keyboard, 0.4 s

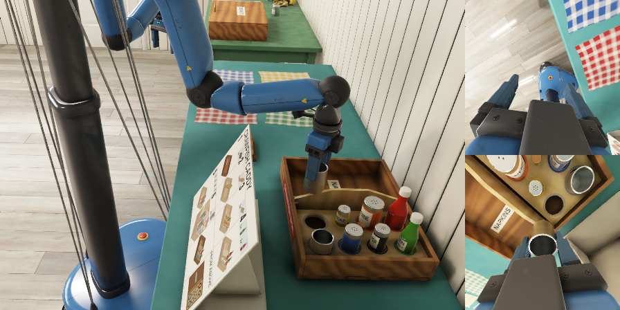R 245 615 839, 0 100 1, -60 0 -80, 52. L -262 591 1642, 0 100 0, 79 0 -61, 94. Base. Camera 799, 2 57 82, 100 -4 0

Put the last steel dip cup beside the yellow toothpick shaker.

R> d3 f41 s53 e4 x10
